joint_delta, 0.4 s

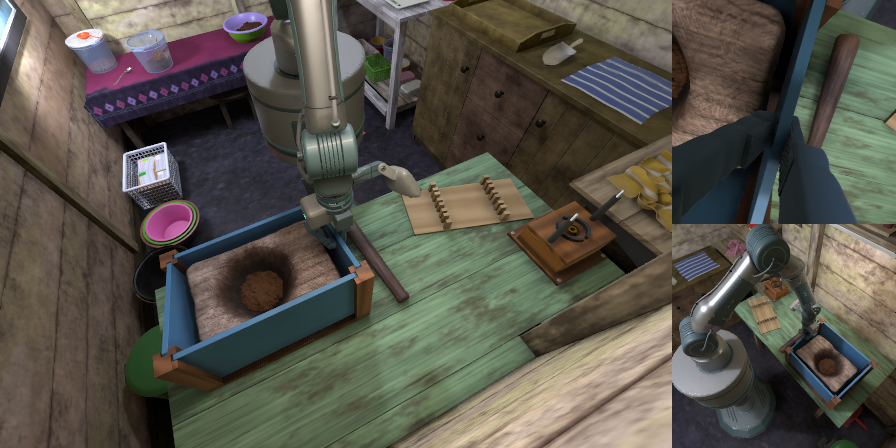R joints 3 43 114 1 23 -16, 521 -28 943, 0 0 -100, -21 98 0, 9. Torso joints 326. Base. Camera 862 -79 1504, -56 8 -83, 22 97 -6

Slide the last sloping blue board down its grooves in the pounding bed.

R501501498500502499511 B500500500
